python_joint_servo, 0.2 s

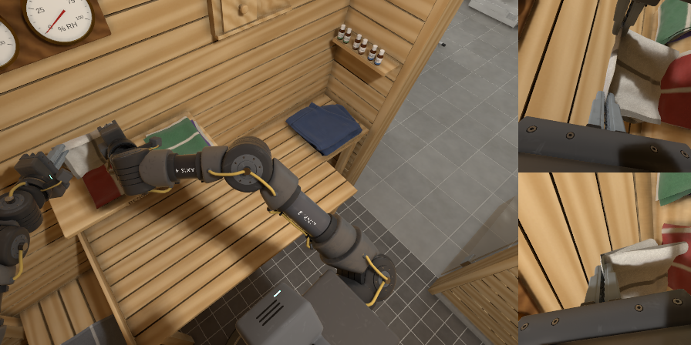R joints 125 -10 -122 61 -57 -24 78, 789 -9 555, 95 -10 -29, -29 2 -96, 3. L joints 104 31 -87 74 -28 -1 -162, 800 121 559, 76 -60 -25, -29 3 -96, 4. Torso joints 806. Base. Camera 122 47 1189, 39 -37 -85, -66 -75 2
right.servo_j([2.176, -0.173, -2.134, 1.069, -0.998, -0.414, 1.358])
right.gripper.move(0.003)
left.servo_j([1.808, 0.544, -1.511, 1.288, -0.486, -0.024, -2.827])
left.gripper.move(0.004)
torso.move(0.806)
base.move(0.000, 0.000, 0.000)

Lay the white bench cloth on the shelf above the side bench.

right.servo_j([2.102, -0.177, -2.108, 0.954, -0.945, -0.452, 1.248])
right.gripper.move(0.000)
left.servo_j([1.813, 0.496, -1.595, 1.177, -0.397, 0.042, -2.836])
